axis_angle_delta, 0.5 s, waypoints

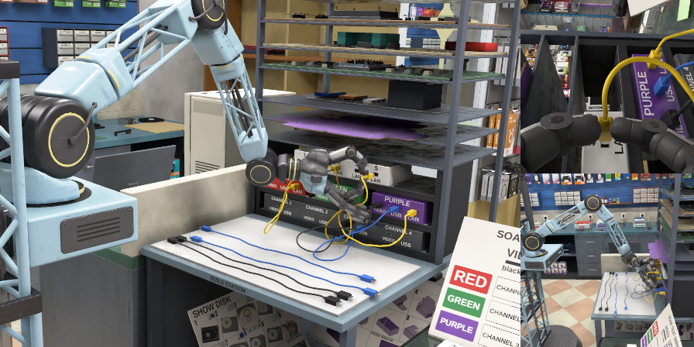R 908 -101 208, 66 -74 -7, -3 7 -100, 7, tips 0 -17 158, 30 95 176, 0 13 160, -30 95 176. Base. Camera -443 -998 579, 71 67 -23, 69 -72 3

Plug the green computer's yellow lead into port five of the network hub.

position: 0.7 0.0 0.0; rotation: -0.14 -0.60 0.79 0.2; gripper: 0.0; thumb: 0.0 1.6 -1.0; index: 0.0 0.0 0.0; middle: 0.0 -2.5 -1.8; ring: 0.0 0.0 0.0
base: 0.0 0.0 0.0
